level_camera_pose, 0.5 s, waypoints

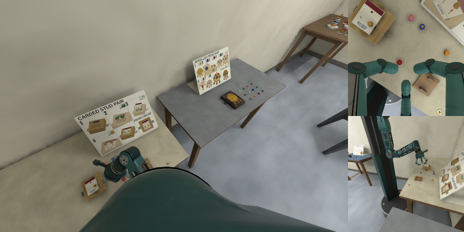R -295 727 171, -29 94 17, 72 10 69, 32, tips 0 -25 137, 21 12 136, -21 12 136. Base. Camera 852, 0 81 59, 100 0 0
R426682293471594517572510569032t500500500i500500500m500500500 B500500500

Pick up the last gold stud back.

R460683305484596524598512514032m500499500
